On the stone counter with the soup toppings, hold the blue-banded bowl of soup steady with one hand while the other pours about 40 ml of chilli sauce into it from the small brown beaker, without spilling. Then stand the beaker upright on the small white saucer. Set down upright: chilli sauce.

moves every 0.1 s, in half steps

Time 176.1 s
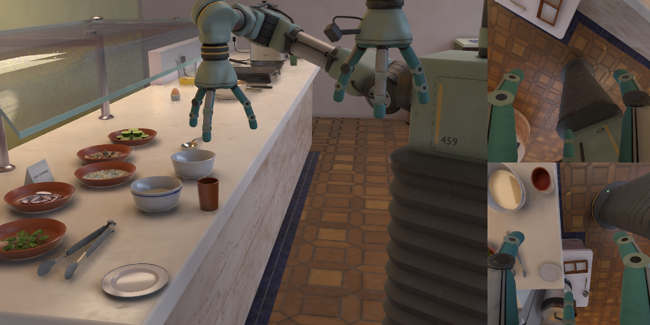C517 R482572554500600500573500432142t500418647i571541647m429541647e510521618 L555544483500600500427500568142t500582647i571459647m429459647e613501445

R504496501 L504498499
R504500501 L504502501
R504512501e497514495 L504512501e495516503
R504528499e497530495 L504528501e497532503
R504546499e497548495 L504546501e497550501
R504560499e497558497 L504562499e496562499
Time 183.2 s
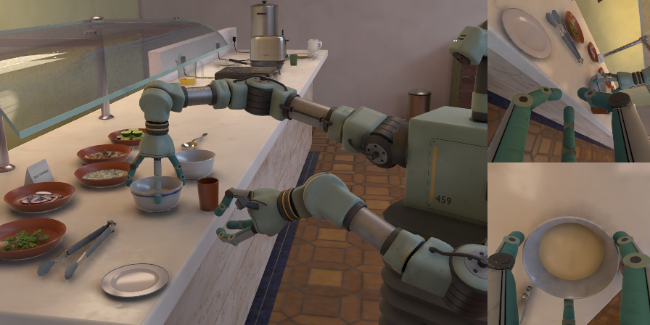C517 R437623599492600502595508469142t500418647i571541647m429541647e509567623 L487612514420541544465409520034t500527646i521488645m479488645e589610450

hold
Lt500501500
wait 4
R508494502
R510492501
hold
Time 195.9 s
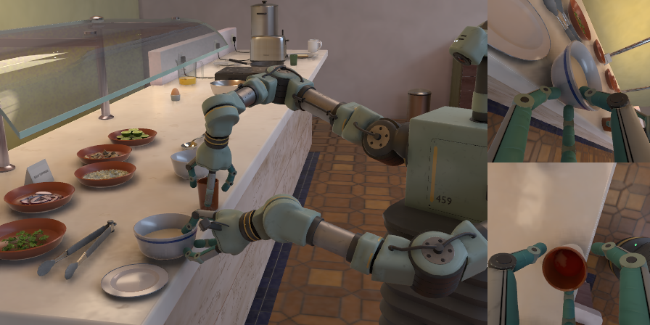C517 R472625596482594529586529458078t500453647i541523646m459523646e522562637 L469627523420541545464409520030t500526647i520488647m483490647e580614470

L504496499m505503500
Lm505503500
Lt500498499m505504499
Lm506504499
Rt500504500i496498500m504498500 Lm506505499
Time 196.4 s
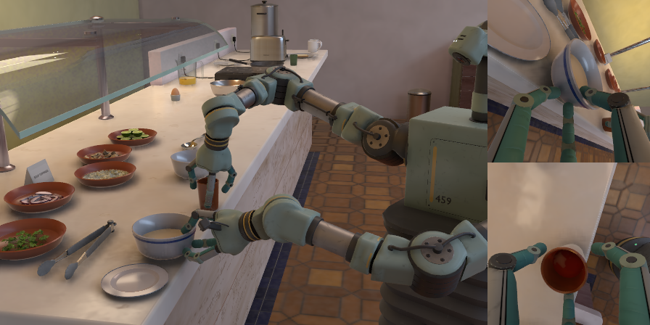C517 R472626596482594529586529457078t500453647i541523646m459523646e522563637 L468627523420541545464409520028t500527647i521488647m488492648e580614470

Rt500505500 Lm506504499
Rt500505500i496498500m504497500 Lm506505499
Rt500505500i496498500m504497500 Lt500495499i496502499m505504497
Rt500505500i496498500m504498500 Lt500495498
Rt500505500i496498500m504498500
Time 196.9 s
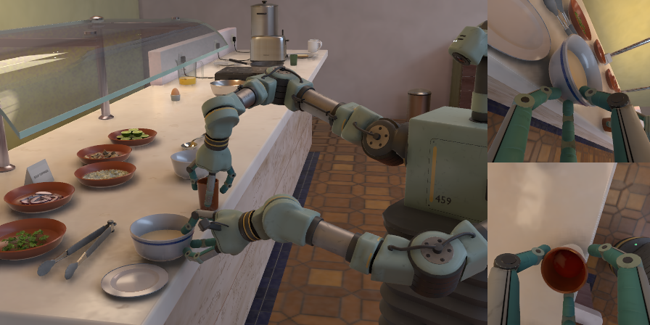C517 R472626596482594529586529457065t500461647i536521646m465520646e522563637 L468627523420541544464409520023t500527647i519489646m492494647e580614470

Rt500505500i496498500m504498500
Rt500505500i496498500m504498500
Rt500502500i496498500m504498500
Rt500499500i496498500m504498500
Ri496498500m504498500
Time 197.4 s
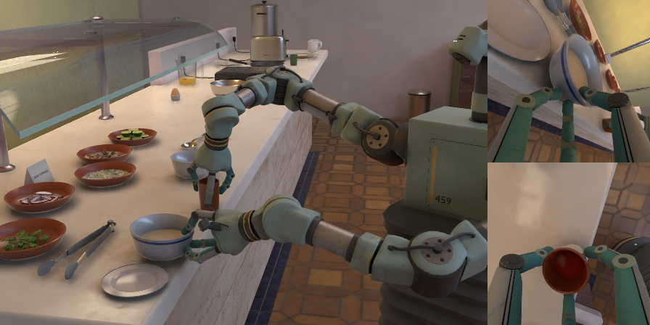C517 R472626596482594529586529457053t500465647i530518646m470517646e522563637 L468627523420541544464409520021t500526647i518489646m493494646e580614470

Ri496498500m504498500 Lm500502499
Rt500504499i497498499m503498499
Rt500508498i492495497m508495497
Rt500512497i487493495m513493495
Rt500511497i486492495m514492495
